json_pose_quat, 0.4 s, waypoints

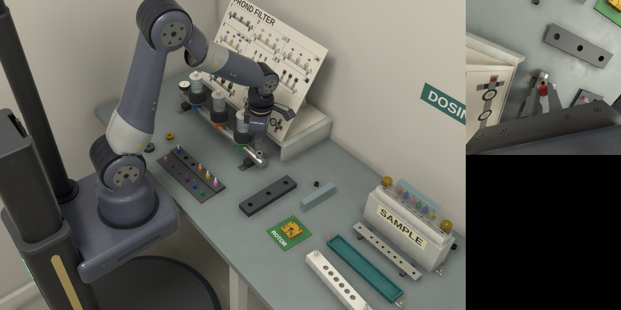R 461 -63 903, 0 -1 -100, -76 -65 0, 18. Base. Camera -233 -850 1892, 43 57 -70, 79 -61 -1
{"arm": {"position": [0.461, -0.063, 0.903], "rotation": [0.003, 0.908, -0.419, 0.001], "gripper": 0.018}, "base": [0.000, 0.000, 0.000]}

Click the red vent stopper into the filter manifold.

{"arm": {"position": [0.460, -0.062, 0.884], "rotation": [0.002, 0.907, -0.421, -0.001], "gripper": 0.009}}
